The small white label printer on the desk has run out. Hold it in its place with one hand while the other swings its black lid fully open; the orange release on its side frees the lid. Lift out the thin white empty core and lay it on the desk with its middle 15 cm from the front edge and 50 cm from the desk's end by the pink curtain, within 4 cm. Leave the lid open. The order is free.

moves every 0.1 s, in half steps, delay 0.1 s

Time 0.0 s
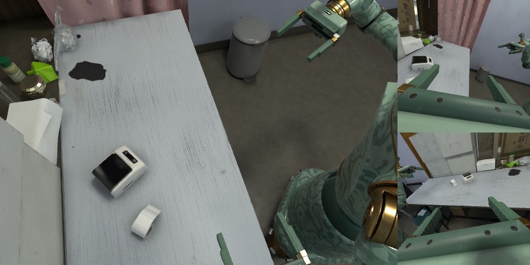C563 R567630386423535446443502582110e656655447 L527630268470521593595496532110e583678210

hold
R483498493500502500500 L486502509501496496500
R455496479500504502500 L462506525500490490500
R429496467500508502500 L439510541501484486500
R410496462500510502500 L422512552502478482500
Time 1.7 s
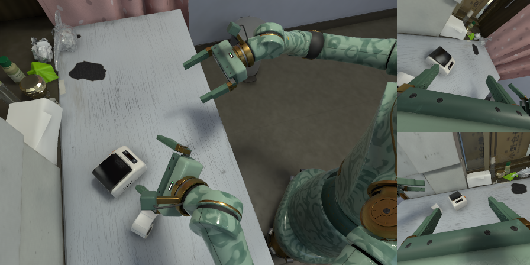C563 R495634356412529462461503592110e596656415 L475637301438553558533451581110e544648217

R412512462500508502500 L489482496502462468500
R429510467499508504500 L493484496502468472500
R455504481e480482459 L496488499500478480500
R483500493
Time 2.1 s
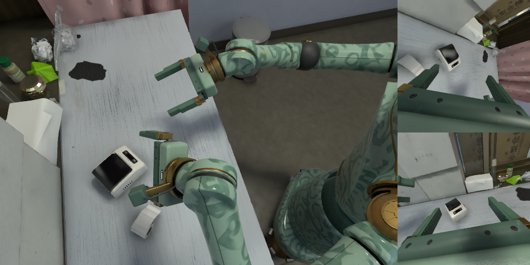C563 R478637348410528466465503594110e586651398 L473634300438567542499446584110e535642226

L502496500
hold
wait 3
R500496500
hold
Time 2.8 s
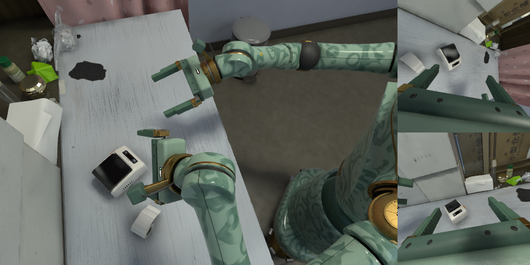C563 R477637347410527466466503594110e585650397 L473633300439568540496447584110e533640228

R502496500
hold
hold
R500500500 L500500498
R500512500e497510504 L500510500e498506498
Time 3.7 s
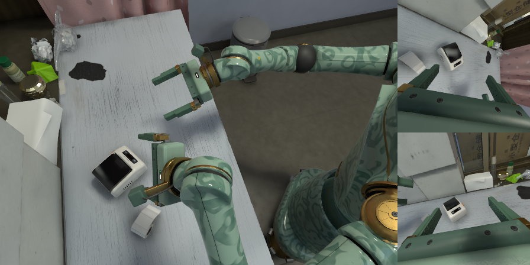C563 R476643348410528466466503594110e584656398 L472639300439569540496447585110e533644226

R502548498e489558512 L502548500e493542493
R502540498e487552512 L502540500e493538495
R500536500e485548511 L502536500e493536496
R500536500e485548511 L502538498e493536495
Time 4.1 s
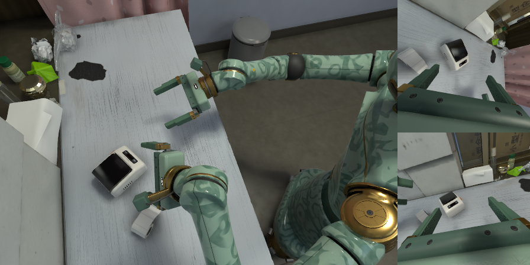C563 R476654348410529466466504594110e581668401 L472650301439569540496447585110e531653224

R502536498e486544518 L502538498e493536495
R502534498e485534525 L502536498e493536496
R502532500e484524531 L504534499e493534495
R504524499502500502500e481516533 L504526499e493532496
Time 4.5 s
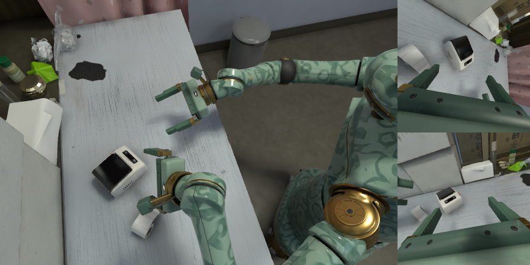C563 R476662348410528466466504594110e578677405 L472659300439569540496447585110e530661223

R506512499e487506526 L504510499500500502500e492522498
R505498497e493498513 L504498499
hold
R502500498
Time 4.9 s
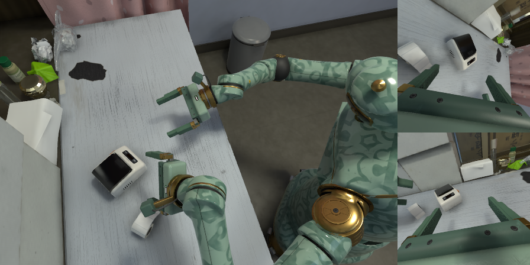C563 R476665348410527467466503594110e575679410 L472662300439568540496447585110e528666223

hold
hold
R475506491499500506500e495500485 L482506509494486491500
R449514480498500512500e487498465 L464512519485472481500
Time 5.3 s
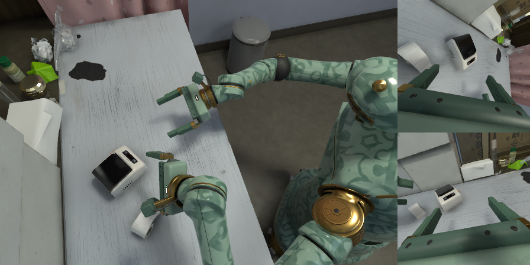C563 R477665347410528467466503594110e575679410 L473662300439568540496447585110e529666223

R432522474497500514500e482502447 L455514530478464475500e438460585
R428520471497500516500e481504433 L455512530476460475500e446438587
R434516474499500516500 L455510530476460475500e458428587
R445514479499500514500 L453510529476460475500e467424595
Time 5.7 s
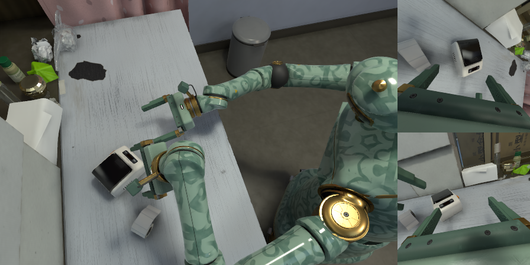C563 R463669343408519466466502594110e571679399 L464666305445582515467462587110e517658240

R468508485 L455510530475458474500e474424607
R491504494499500504500 L457510530476460475500e482428619
L462506529478464477500e493440625
R502498500 L467502522481468482500e504452621
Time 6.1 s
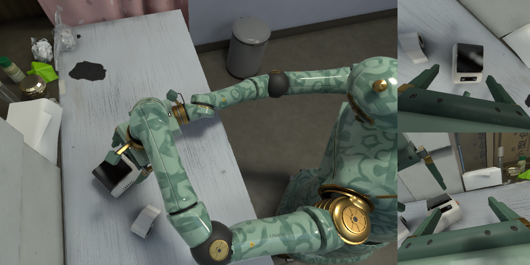C563 R455672340407513466465500594110e570678390 L453669312463592484437488577110e511642263

L481498513489480492500e507472577
hold
L500498498500500502500
hold
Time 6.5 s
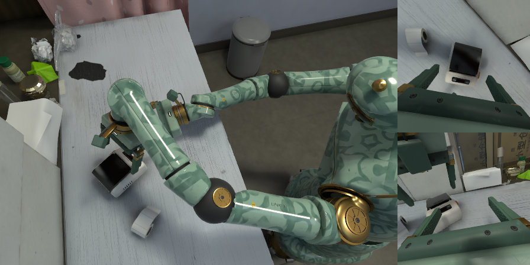C563 R455672340407512466465500594110e570678390 L449669315474592471425500566110e512636280

R500498500
hold
L502496500
hold
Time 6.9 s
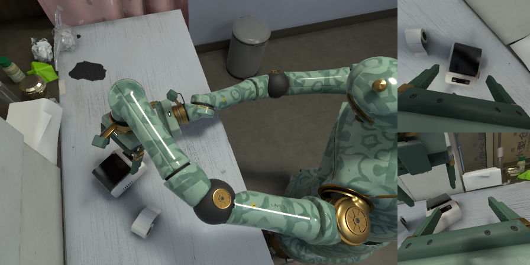C563 R455672340407512466465500594110e570678390 L449669315474592471426500567110e512636279

R502498500
hold
L502498500
hold
R493500496 L500508498
R476502489 L497526493
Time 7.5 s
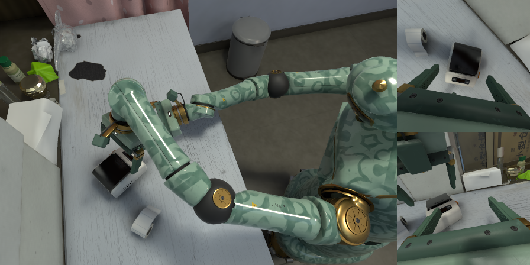C563 R455672340407512466465500594110e570678390 L449669315474592471426500567110e512636280

R472506486 L496540489e495514483
R485512491 L498544489e495510483
R496514497500502500500 L501536494e497510485
R500516500 L501532496e496512489
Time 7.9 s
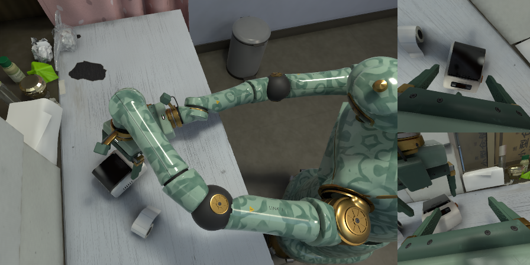C563 R450673337407512465465500594110e568674384 L448677313474592471426500567110e511638277

R500508498 L500524498e497508493
L502520500e499506496
L502512500
hold
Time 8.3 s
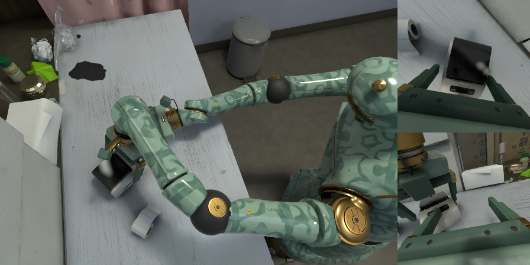C563 R450676338407512466466500594110e568675382 L448683313474592471425500567110e510640275

L502490500
L505468505
L512446511500502502500e510460510
L519434516501504506500e514454501
